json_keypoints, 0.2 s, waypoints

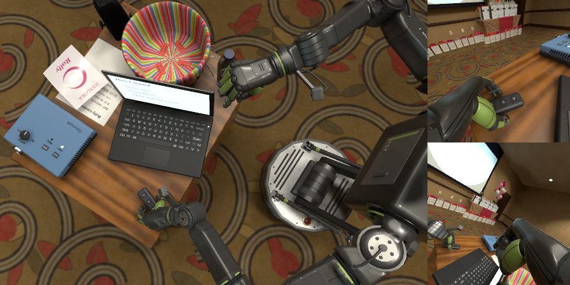R 524 134 330, 26 57 -78, 53 59 61, 0, tips 21 45 80, 17 48 124, 6 43 74, -10 40 67, -22 38 60. L 584 487 18, 50 -14 -85, -29 -96 -1, 49, tips 15 -14 125, 23 -79 126, 7 -78 125, -10 -41 59, -22 -39 53. Camera 436 320 970, 9 -14 -99, -83 -56 0
{"right": {"points": [492.9, 65.7, 423.7, 518.9, 127.7, 323.8, 529.5, 139.5, 335.9], "thumb": [20.7, 44.7, 80.3], "index": [17.2, 47.8, 124.5], "middle": [6.1, 43.4, 74.4], "ring": [-9.6, 39.9, 66.5], "little": [-22.2, 38.5, 59.7]}, "left": {"points": [523.9, 503.9, 120.5, 574.1, 453.6, 17.8, 594.0, 519.8, 18.4], "thumb": [15.2, -14.4, 124.7], "index": [23.1, -79.0, 125.7], "middle": [6.9, -78.1, 124.7], "ring": [-9.8, -40.6, 58.7], "little": [-21.5, -39.2, 53.0]}}

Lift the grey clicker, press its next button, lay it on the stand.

{"right": {"points": [492.9, 65.8, 423.7, 518.9, 127.8, 323.8, 529.5, 139.6, 335.9], "thumb": [20.6, 44.6, 80.2], "index": [16.8, 48.3, 124.7], "middle": [6.0, 43.1, 74.8], "ring": [-9.7, 39.9, 66.4], "little": [-22.0, 38.3, 60.4]}, "left": {"points": [524.1, 504.2, 122.0, 573.7, 451.9, 19.4, 594.8, 521.7, 19.9], "thumb": [15.2, -13.3, 124.7], "index": [23.6, -79.9, 125.6], "middle": [5.8, -85.3, 125.8], "ring": [-9.8, -41.1, 62.2], "little": [-20.9, -39.2, 56.1]}}
